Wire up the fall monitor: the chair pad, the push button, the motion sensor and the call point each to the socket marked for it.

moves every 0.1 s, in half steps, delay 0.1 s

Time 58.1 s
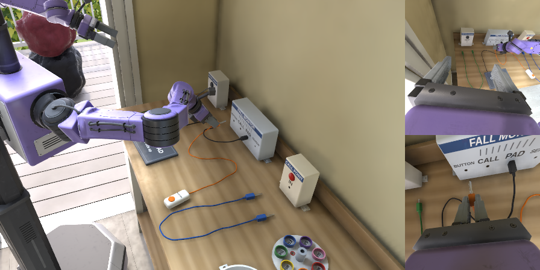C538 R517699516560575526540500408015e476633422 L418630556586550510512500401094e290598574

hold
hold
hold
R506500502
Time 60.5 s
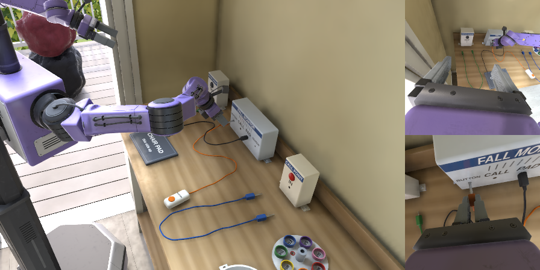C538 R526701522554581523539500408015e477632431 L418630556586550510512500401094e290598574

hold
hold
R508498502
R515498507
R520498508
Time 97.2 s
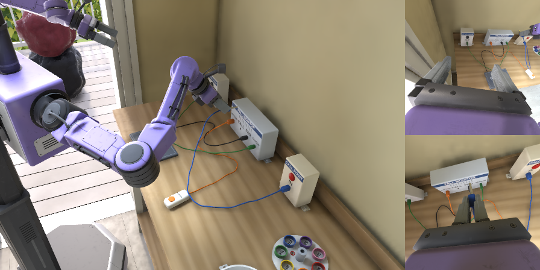C538 R522661487562574524536500407015e464641396 L418630556586550510512500401094e290598574

R494620553500494500500
R501620544
R506614540502496501500
R513604538
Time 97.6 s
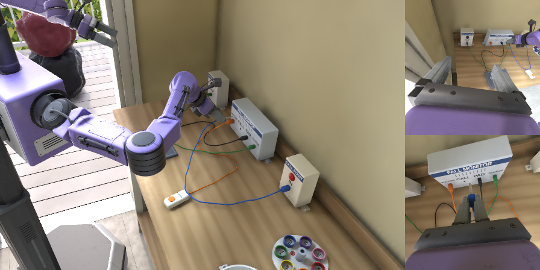C538 R521681497562575525538499408015e468638402 L418630556586550510512500401094e290598574

R518592535
R518572529
R515550519
R508528509
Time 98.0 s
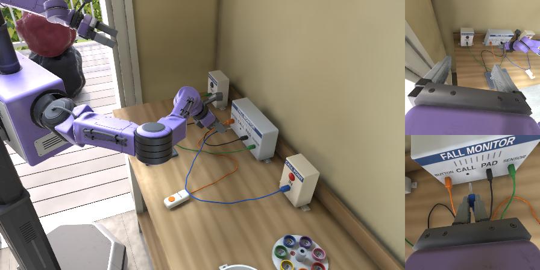C538 R523697504561575526539500408015e472637410 L418630556586550510512500401094e290598574

hold
hold
hold
hold
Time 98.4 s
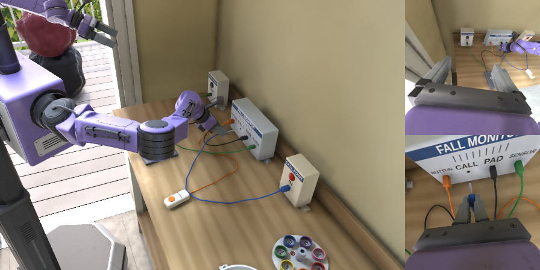C538 R524701505561575526539500408015e473637412 L418630556586550510512500401094e290598574

hold
R507498504
R517498507
R527498513
R533500515
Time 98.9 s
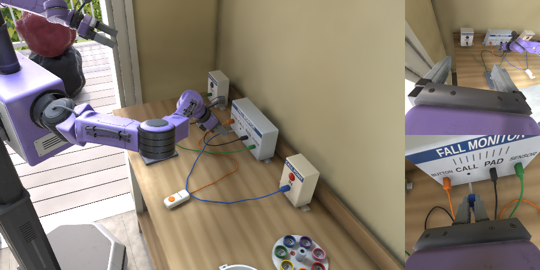C538 R526701506561575526539500408015e473636413 L418630556586550510512500401094e290598574

R533498515
R526498510
R520498508
R515500507
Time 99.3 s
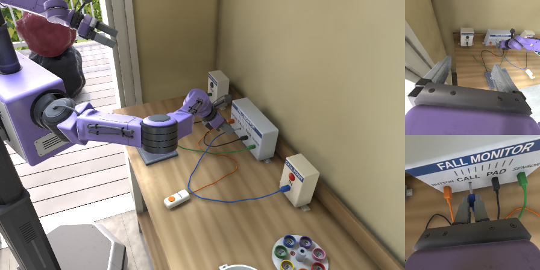C538 R531701508561575526539500408015e474635417 L418630556586550510512500401094e290598574

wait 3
R500498500
hold
hold
R508498502501500498500
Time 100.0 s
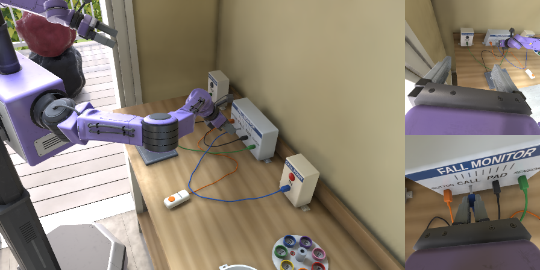C538 R533701509561575526539500408015e475635418 L418630556586550510512500401094e290598574

R513498506
R520498508
R524498512
R531498514501500496500
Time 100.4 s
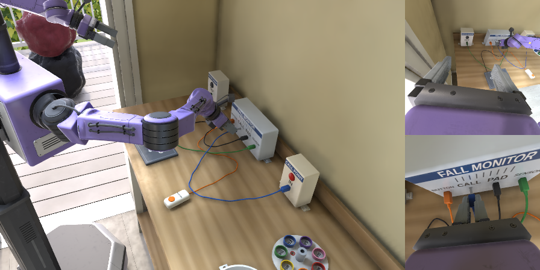C538 R535701510561575526539500408015e475635420 L418630556586550510512500401094e290598574

R531498514
R533498515502498494500
R537498516
R534498513
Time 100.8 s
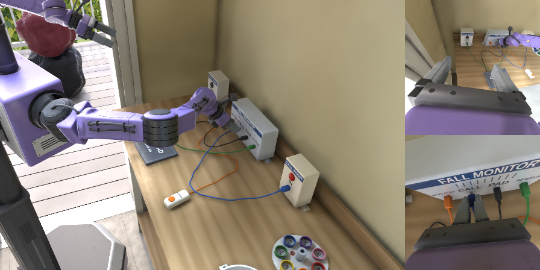C538 R537701511561575526539500408015e476635422 L417630555586549510512500401094e290598574

hold
hold
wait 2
R515498507
R510498503501500496500
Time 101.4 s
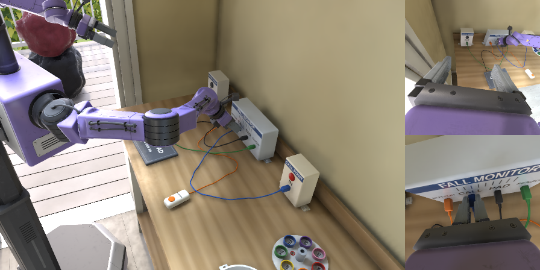C538 R538701511561575526539500408015e476634423 L417630555586550510512500401094e290598574

R504498501
R500498500501500498500
R498498499
hold
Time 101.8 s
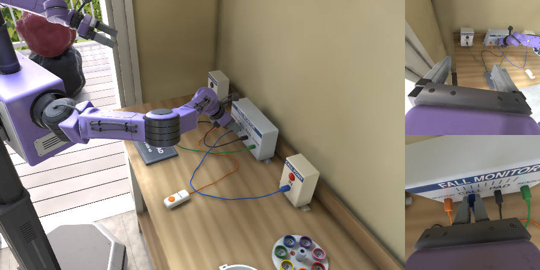C538 R538701511561575526539499408015e476634422 L418630556586550510512500401094e290598574

hold
hold
R497498501500500500525
hold
hold
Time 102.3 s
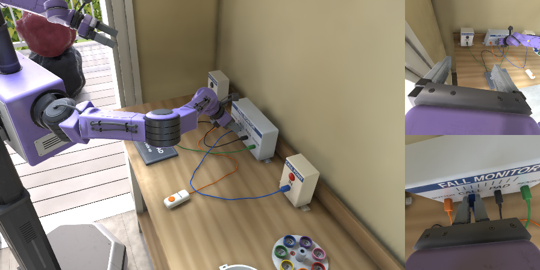C538 R538701511562575526539499408023e476634422 L418630556586550510512500401094e290598574

hold
R497494497
R491484495
R480462490
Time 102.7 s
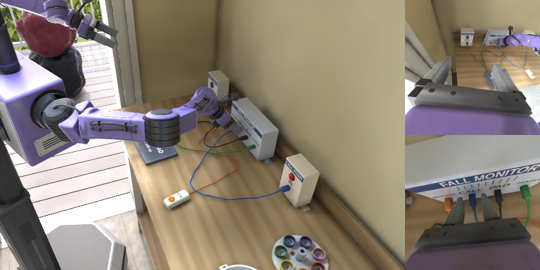C538 R537699511562575526539499408040e476634421 L418630556586550510512500401094e290598574

R466438483
R448418471503498499500
R432414456
R420420441501496498500
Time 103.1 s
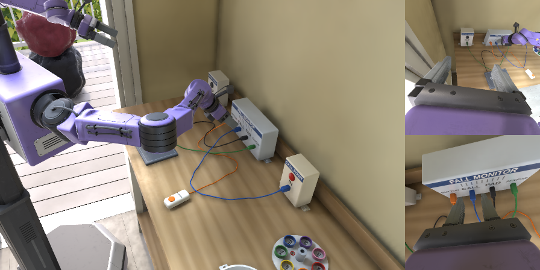C538 R531689508562574527540500408040e474633416 L418630556586550510512500401094e290598574

R413430429501494498500
R414440425501492498500
R418448426501492496500
R431458439
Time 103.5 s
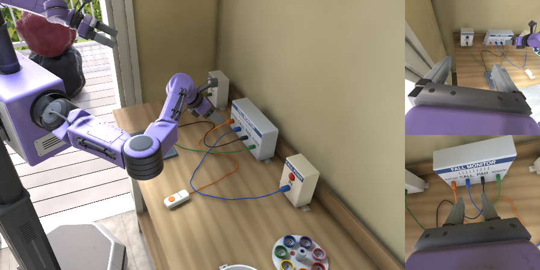C538 R516677495562573530543500410040e466640399 L418630556586550510512500401094e290598574

R449470455501496498500
R468482473
hold
hold
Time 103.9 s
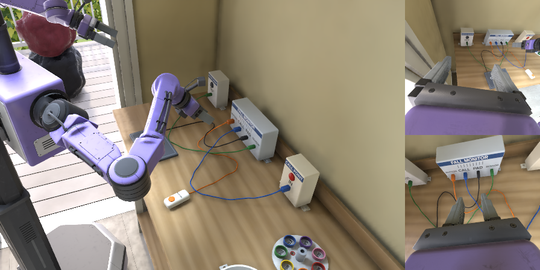C538 R508671488562572532545500411040e459648390 L418630556586550510512500401094e290598574

hold
hold
hold
hold
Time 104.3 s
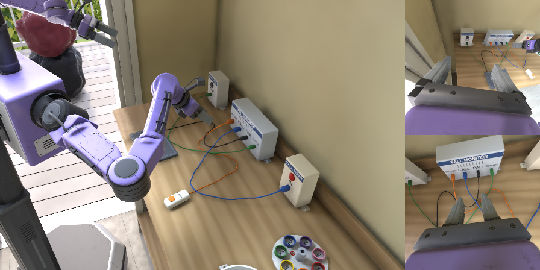C538 R508672488562572531545500411040e458649390 L418630556586550510512500401094e290598574

hold
hold
hold
hold
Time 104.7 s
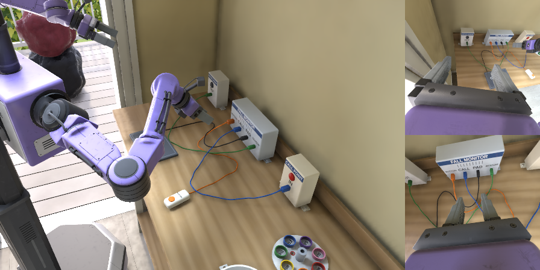C538 R508672488562572531545500411040e458649390 L418630556586550510512500401094e290598574

done
